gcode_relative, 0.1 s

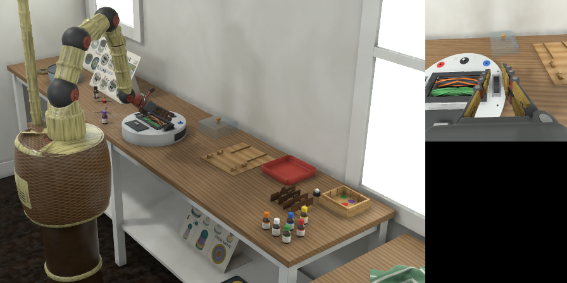R 661 257 155, 82 5 -58, 6 -100 0, 28. Base. Camera -813 -2366 1400, 50 75 -42, 83 -55 0

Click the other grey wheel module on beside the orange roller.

G91 G1 X-0.5 Y-0.9 Z0.5 A0.2 B0.0 C0.0 S28.5
M100 (base) 2.6 10.7 0.0
